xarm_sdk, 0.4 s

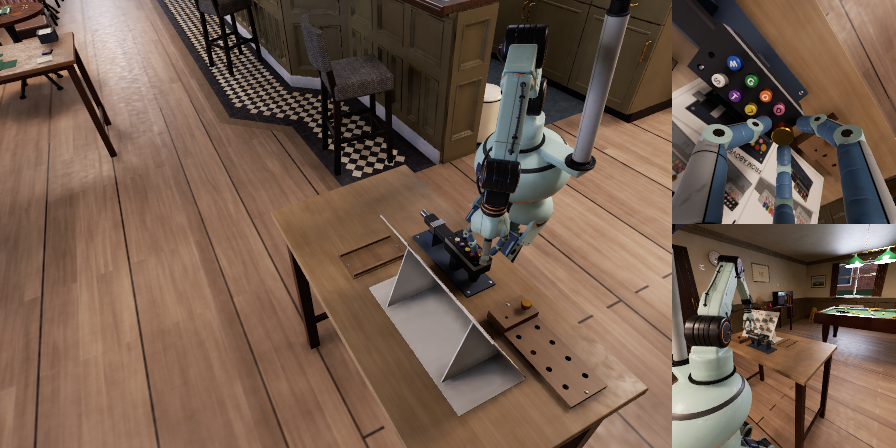R 428 353 135, 1 0 -100, -28 96 0, 33, tips 0 -25 147, 22 13 146, -21 12 146. Base. Camera 1092 913 1003, -30 -68 -67, -88 47 -8
arm.set_servo_cartesian([427.5, 353.1, 135.3, -180.0, 0.6, -163.8])
arm.set_gripper_position(200)
arm.move_thumb(0.0, -24.7, 146.7)
arm.move_index(21.6, 12.7, 146.5)
arm.move_middle(-21.2, 12.0, 146.2)
base.move(0.0, 0.0, 0.0)

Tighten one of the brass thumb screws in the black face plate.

arm.set_servo_cartesian([427.4, 353.3, 135.2, -179.5, 0.3, -112.5])
arm.move_thumb(0.0, -24.2, 146.7)
arm.move_index(21.6, 12.8, 146.4)
arm.move_middle(-21.1, 12.2, 146.3)
